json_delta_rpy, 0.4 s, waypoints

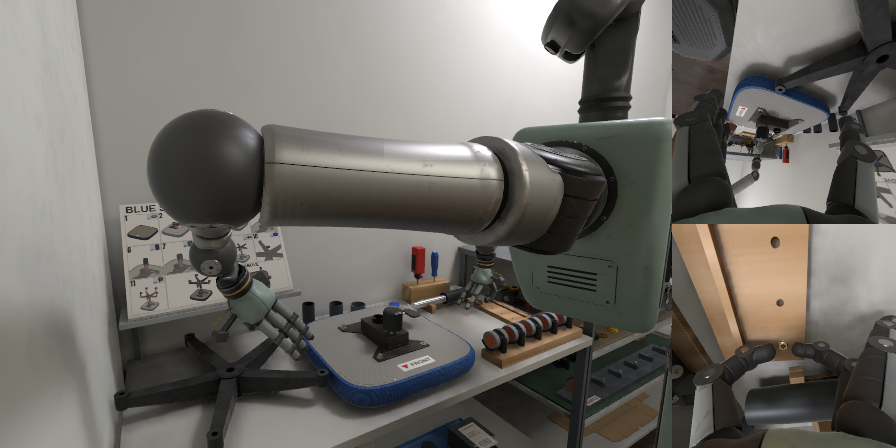R 477 -647 21, -1 0 -100, 38 92 0, 16, tips 0 -18 129, 23 100 132, 0 16 131, -23 101 131. L 523 289 223, 7 -54 -84, 99 13 0, 126, tips 0 76 145, 23 -74 147, 0 -74 147, -23 -74 147. Base. Camera -57 690 568, 69 -70 -17, -71 -70 -2

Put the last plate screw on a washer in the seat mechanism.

{"right": {"position": {"x": -0.1, "y": 0.0, "z": 0.1}, "grip": 0.04, "thumb": {"thumb_x": 0.0, "thumb_y": 5.0, "thumb_z": 0.0}, "index": {"index_x": 0.0, "index_y": 2.7, "index_z": -2.7}, "middle": {"middle_x": 0.0, "middle_y": -6.7, "middle_z": 0.0}, "ring": {"ring_x": 0.0, "ring_y": 2.3, "ring_z": -2.2}}, "left": {"position": {"x": 0.0, "y": -0.2, "z": 0.0}, "rotation": {"roll": -0.1, "pitch": 0.0, "yaw": 0.0}}, "base": {"forward": 0.1, "left": 0.0, "turn_left": 0.0}}
